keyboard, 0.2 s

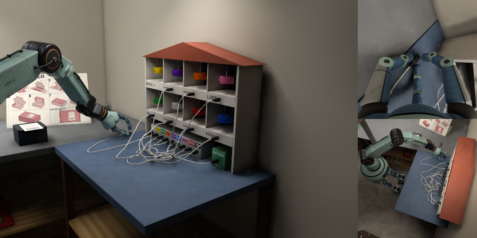R -250 434 1479, 62 62 47, 77 -39 -51, 21, tips 0 -19 146, 16 9 146, -16 9 146. Base. Camera 454, 0 24 97, 100 -1 0

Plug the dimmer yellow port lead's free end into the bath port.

> f3 k1 j1
